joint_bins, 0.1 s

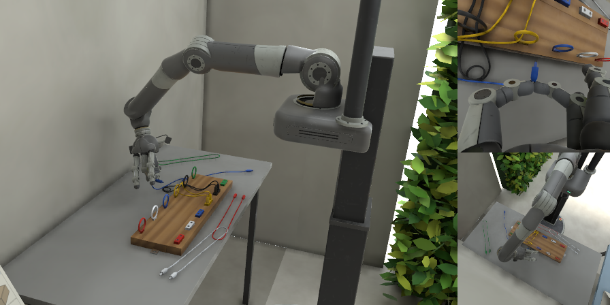R joints -4 83 -23 57 -112 -89 81, 624 5 80, -40 33 -86, -5 92 38, 0, tips 0 -11 157, 30 95 176, 0 7 160, -30 95 176. Torso joints 979. Base. Camera -93 1482 851, 26 -89 -37, -95 -30 6

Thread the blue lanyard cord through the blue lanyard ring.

124 126 132 133 127 132 130 0 128 128 128 128 128 128 128 128 128 128 128 128 126 128 128 128
